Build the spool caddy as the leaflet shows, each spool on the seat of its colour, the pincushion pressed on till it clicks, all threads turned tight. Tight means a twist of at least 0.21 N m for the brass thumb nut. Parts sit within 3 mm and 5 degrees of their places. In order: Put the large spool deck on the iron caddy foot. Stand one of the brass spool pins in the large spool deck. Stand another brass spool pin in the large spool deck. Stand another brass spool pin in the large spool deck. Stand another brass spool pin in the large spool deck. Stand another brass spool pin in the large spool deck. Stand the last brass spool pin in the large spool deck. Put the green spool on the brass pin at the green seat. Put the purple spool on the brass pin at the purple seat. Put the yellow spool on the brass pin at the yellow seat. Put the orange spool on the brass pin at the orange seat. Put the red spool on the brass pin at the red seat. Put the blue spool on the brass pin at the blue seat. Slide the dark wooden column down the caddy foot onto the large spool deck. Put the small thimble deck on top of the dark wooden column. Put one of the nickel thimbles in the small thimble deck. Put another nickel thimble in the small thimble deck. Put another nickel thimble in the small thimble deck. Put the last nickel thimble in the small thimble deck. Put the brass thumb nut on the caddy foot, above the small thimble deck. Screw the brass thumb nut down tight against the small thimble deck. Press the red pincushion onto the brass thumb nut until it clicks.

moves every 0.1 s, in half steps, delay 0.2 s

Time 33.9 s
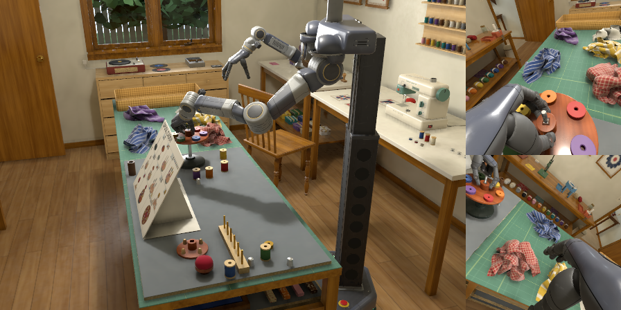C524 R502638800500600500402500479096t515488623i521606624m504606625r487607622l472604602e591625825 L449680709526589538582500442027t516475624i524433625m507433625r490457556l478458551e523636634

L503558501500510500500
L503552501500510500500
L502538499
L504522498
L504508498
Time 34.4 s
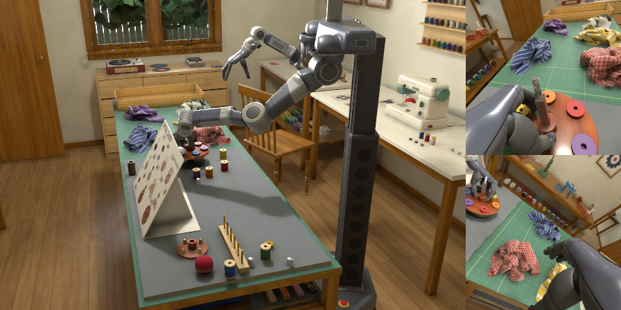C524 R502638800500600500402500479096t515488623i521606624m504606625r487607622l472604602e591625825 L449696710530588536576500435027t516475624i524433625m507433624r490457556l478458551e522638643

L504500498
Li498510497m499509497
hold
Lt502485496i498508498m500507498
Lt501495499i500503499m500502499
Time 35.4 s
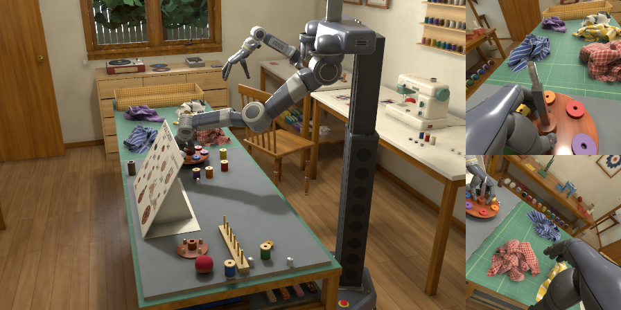C524 R502638800500600500402500479096t515488623i521606624m504606625r487607622l472604602e591625825 L449698710530589536576501435031t516478624i525431625m506431625r490457556l478458551e522638643

L503472497t500505500r500501503l500501503
L503448497t499503500i499496500r500502507l501502506
L503432497r500500504l500501503
L504426498r500500504e489476476
L504422498r500500502l500500502e487472477
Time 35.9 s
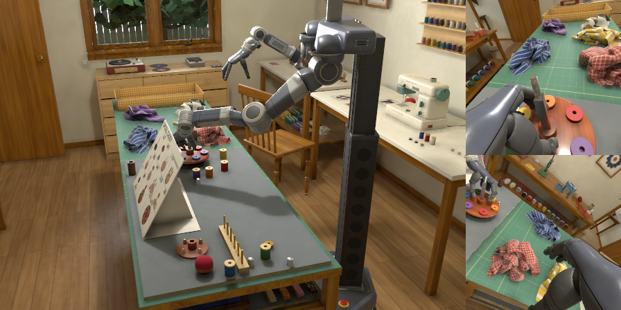C524 R502638800500600500402500479096t515488623i521606624m504606625r487607622l472604602e591625825 L449690710530589536576501435045t515484624i524423625m506423625r490459561l478460555e522637639

L504422498r500500502e488474483
L502422499i500499500e488474488
L501426497r500501501l501500502e486472489
L503436497r500501501
L504448498r500501501
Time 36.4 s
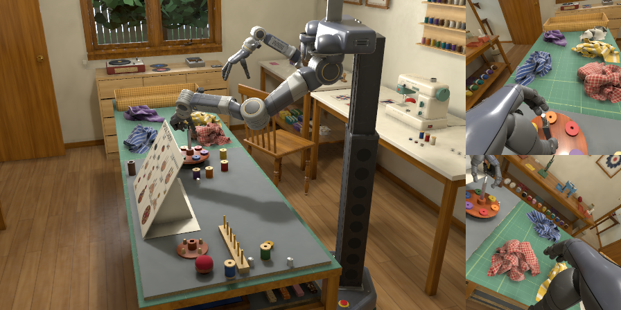C524 R502638800500600500402500479096t515488623i521606624m504606625r487607622l472604602e591625825 L449667710530589536576501435046t515484624i524423625m506423625r490459565l478461558e519630633

L502470499
L503490497r500500501
hold
hold
hold
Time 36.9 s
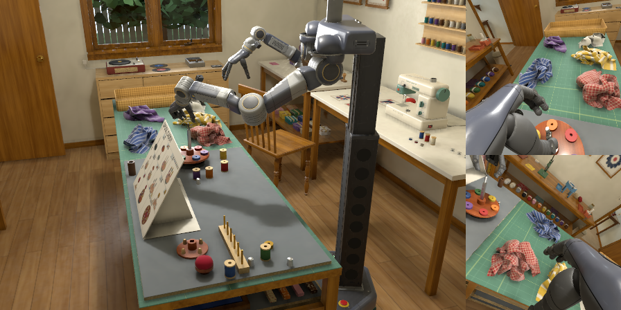C524 R502638800500600500402500479096t515488623i521606624m504606625r487607622l472604602e591625825 L449660710530589536576501435046t515484624i524422625m506423625r490460566l479461560e518627632

Lt500503500i499496501m500504499
Lt500511502i497487502m499520488
Lt500521500i495479500m499528472
Lt500524498i494480498m500528457
Lt500518497i494484497m501514463
Lm501505481
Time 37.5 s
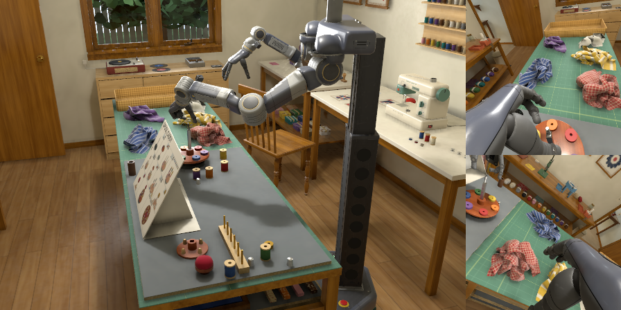C524 R502638800500600500402500479096t515488623i521606624m504606625r487607622l472604602e591625825 L449660710530589536576501435060t515502625i519403626m505451597r490460566l479461560e518627632

Lm500502493
Lm500500496
hold
hold
hold
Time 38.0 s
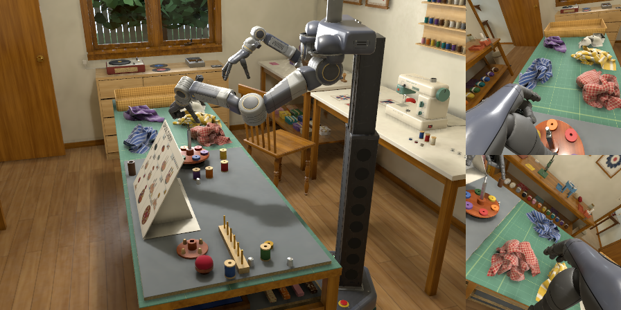C524 R502638800500600500402500479096t515488623i521606624m504606625r487607622l472604602e591625825 L449660710530589536576501435072t515512623i515394624m506456574r490460566l479461560e518627632

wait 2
L513490466499494503500t500489502i500511502
L525482429497486503500t500483502i500517502
L535490398495480504500t500484501i500516501e550520416
L540500381493478503500t500489500i500512500
L542508375493476503500t500490500i500511500
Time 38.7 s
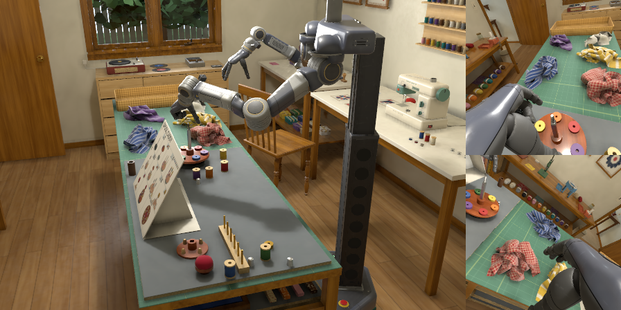C524 R502638800500600500402500479096t515488623i521606624m504606625r487607622l472604602e591625825 L453658697524590536582501442050t515498625i515410626m506456574r490460566l479461560e525631620

L541514378493476503500t500486500i500512500
L541516378492476502500t500487500i500512500e579526442
L541518378490476502500t500490500i500512500e580520448
L540518376490476502500t500492500i500512500e580520459
L540518376492476502500t500491500i500508500e581520470
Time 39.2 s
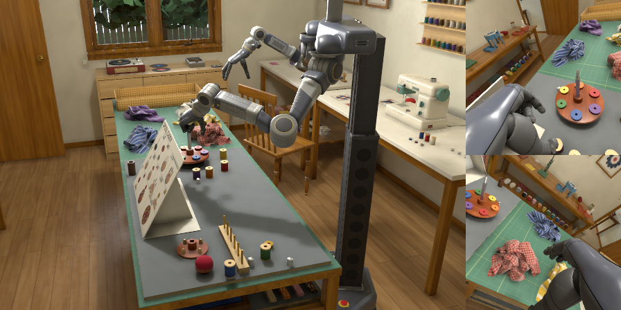C524 R502638800500600500402500479096t515488623i521606624m504606625r487607622l472604602e591625825 L463662663512593534593501463024t515481625i515426626m506456574r490460566l479461560e548639602

L541520378492476502500t500491500i500506500e578518478
L539522379491476500500t500498499i500504499e574516484
L539522379491476500500t501492497i501512497m500500498r500500498l500500498e568512489
L540520381489478501500t500498499i500503499m500501500r499500500l500501500
L540520381489478501500t501490498i501508498m500500499r500500498l500500499
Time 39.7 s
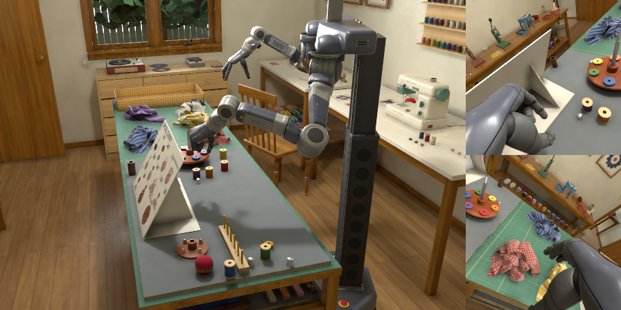C524 R502637799500600500402500479096t515488623i521606624m504606625r487607622l472604602e591625825 L473668628503596528599501486009t515472624i516438625m506456574r490460566l479460559e570644596

L539522379491476500500t501486497i502510497m500500497r500500497l500500497
L537522380491474500500t501484495i502514495m500500497l501500497e545500497
L537522380490474498500t499506502i498491502m500500502r500500502l500500502e540496495
L539524379490476498500t499510503i498488503m500500502r500500502l500500502e533496496
L538524381490476498500m500500502l500500502e528496498
